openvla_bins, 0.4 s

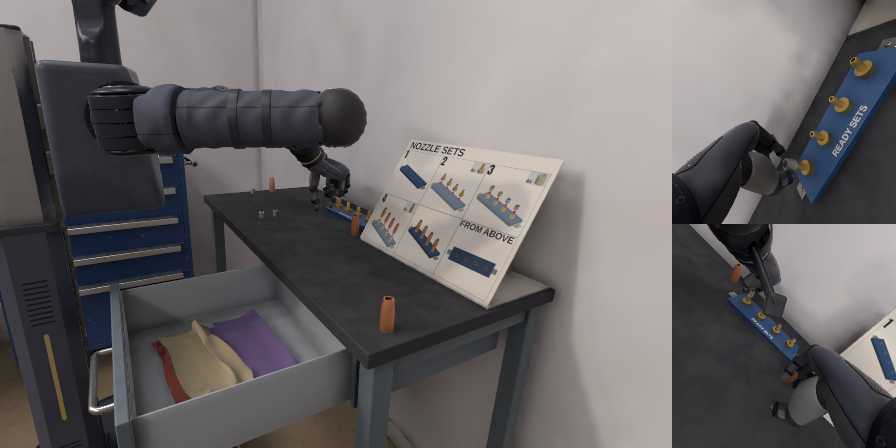R -31 -53 1042, -3 95 30, 76 -17 62, 17, tips 15 24 124, 15 69 125, 6 44 74, -10 41 66, -21 39 60. L 10 -103 1290, 3 76 65, -97 18 -18, 3, tips 14 -34 124, 16 -60 125, 7 -45 62, -10 -43 56, -22 -42 51. Base. Camera 1147, 3 -95 -30

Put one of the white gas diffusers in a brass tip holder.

128 128 128 128 128 128 45 128 128 128 128 128 128 128 128 128 128 128 128 128 128 128 128 130 129 128 128 128 0 128 128 128 128 128 128 128 128 128 128 128 128 128 128 128 128 128 128
